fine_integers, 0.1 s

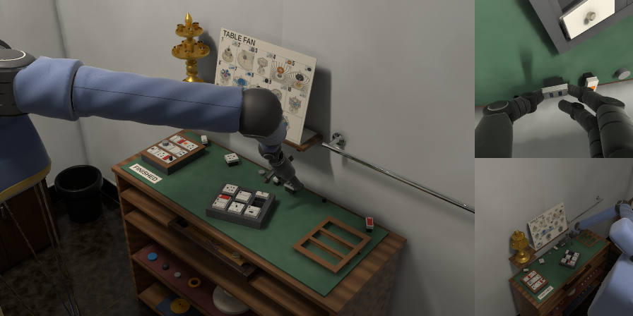R 904 -457 72, 53 0 -85, 23 96 14, 31, tips 0 -28 176, 15 32 179, -15 19 175. Base. Camera -387 -1335 1238, 62 55 -56, 66 -75 -1
90378,-45741,7184,3523,25635,977,3136,0,-2824,17612,1517,3200,17856,-1517,1923,17503,0,0,0

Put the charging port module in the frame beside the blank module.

86594,-43912,10421,2218,25897,1388,1663,0,-1923,17312,1517,1652,17454,-1517,1940,17540,4,2,0
